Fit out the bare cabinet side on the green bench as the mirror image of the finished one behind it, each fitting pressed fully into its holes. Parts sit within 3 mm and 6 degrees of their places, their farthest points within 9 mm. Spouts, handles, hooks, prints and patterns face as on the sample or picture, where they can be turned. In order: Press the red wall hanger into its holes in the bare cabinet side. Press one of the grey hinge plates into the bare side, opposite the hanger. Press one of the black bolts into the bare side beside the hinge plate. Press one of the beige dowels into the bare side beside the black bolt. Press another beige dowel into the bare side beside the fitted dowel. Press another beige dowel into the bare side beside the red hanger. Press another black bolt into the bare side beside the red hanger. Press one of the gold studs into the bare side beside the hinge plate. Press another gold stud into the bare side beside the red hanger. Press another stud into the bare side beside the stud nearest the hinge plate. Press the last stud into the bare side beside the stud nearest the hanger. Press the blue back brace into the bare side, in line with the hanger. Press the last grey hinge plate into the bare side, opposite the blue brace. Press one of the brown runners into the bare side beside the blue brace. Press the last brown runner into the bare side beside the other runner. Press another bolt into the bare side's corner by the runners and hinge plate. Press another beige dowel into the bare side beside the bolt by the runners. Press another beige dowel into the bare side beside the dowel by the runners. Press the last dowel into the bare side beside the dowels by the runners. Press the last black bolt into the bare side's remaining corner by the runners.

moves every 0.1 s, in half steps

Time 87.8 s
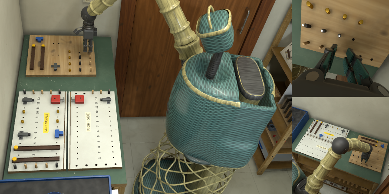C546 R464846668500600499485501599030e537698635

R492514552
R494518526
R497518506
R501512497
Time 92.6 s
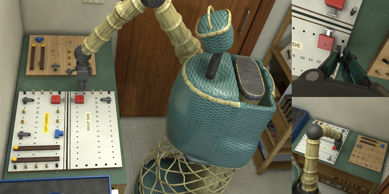C546 R465851589500600500487500599008e536695582

R502514499
hold
hold
hold
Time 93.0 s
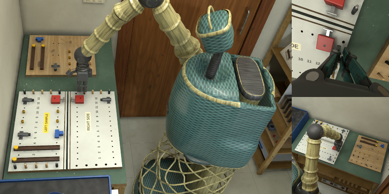C546 R465853589499600500486500599008e535696583

hold
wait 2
R498504501
R497508504
R497510504
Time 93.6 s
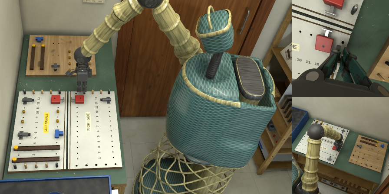C546 R464854589499600500486500599008e534697583

R498510501
R502512499
R502514499e491508491
hold
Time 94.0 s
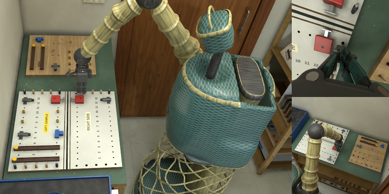C546 R464855589500600500486500599008e532698583

hold
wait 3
R500514500
R500518500
hold
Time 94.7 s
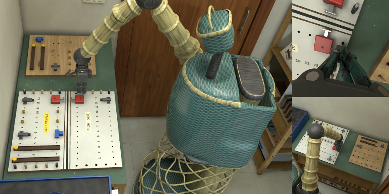C546 R464855589500600500486500599008e532698582

R500518500500500500514
hold
hold
hold
